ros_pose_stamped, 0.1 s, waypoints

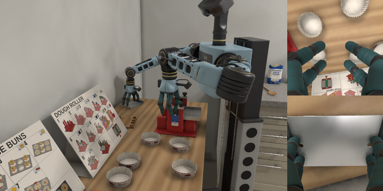R 475 -475 18, 0 0 -100, 67 74 0, 112, tips 19 -64 132, 19 64 132, -19 64 132, -19 -64 132. L 333 220 235, 0 0 -100, 55 84 0, 31, tips 19 24 131, 19 -23 131, -19 -23 131, -19 24 131. Base. Camera 511 1149 612, -7 -95 -32, -100 8 -2
right_pose: {position: {x: 0.4747, y: -0.4755, z: 0.0183}, orientation: {x: 0.360, y: 0.933, z: -0.001, w: 0.002}}
right_gripper: {position: 0.1117}
right_thumb: {thumb_x: 0.0185, thumb_y: -0.0643, thumb_z: 0.1318}
right_index: {index_x: 0.0186, index_y: 0.0641, index_z: 0.1319}
right_middle: {middle_x: -0.0186, middle_y: 0.0643, middle_z: 0.1321}
right_ring: {ring_x: -0.0186, ring_y: -0.0641, ring_z: 0.1317}
left_pose: {position: {x: 0.3328, y: 0.2196, z: 0.2348}, orientation: {x: -0.285, y: -0.959, z: 0.000, w: 0.002}}
left_gripper: {position: 0.0309}
left_thumb: {thumb_x: 0.0187, thumb_y: 0.0237, thumb_z: 0.1312}
left_index: {index_x: 0.0186, index_y: -0.0234, index_z: 0.1309}
left_middle: {middle_x: -0.0186, middle_y: -0.0233, middle_z: 0.1308}
left_ring: {ring_x: -0.0186, ring_y: 0.0239, ring_z: 0.1315}
base: {forward: 0.0000, left: 0.0000, turn_left: 0.000}

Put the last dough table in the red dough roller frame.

right_pose: {position: {x: 0.4737, y: -0.4750, z: 0.0294}, orientation: {x: 0.356, y: 0.935, z: 0.000, w: -0.001}}
right_thumb: {thumb_x: 0.0185, thumb_y: -0.0684, thumb_z: 0.1300}
right_index: {index_x: 0.0186, index_y: 0.0691, index_z: 0.1303}
right_middle: {middle_x: -0.0186, middle_y: 0.0683, middle_z: 0.1301}
right_ring: {ring_x: -0.0186, ring_y: -0.0671, ring_z: 0.1306}
left_pose: {position: {x: 0.3328, y: 0.2203, z: 0.2346}, orientation: {x: -0.287, y: -0.958, z: 0.002, w: 0.000}}
left_gripper: {position: 0.0319}
left_index: {index_x: 0.0186, index_y: -0.0240, index_z: 0.1311}
left_middle: {middle_x: -0.0186, middle_y: -0.0234, middle_z: 0.1308}
left_ring: {ring_x: -0.0186, ring_y: 0.0238, ring_z: 0.1315}
base: {forward: 0.0003, left: 0.0002, turn_left: 0.001}
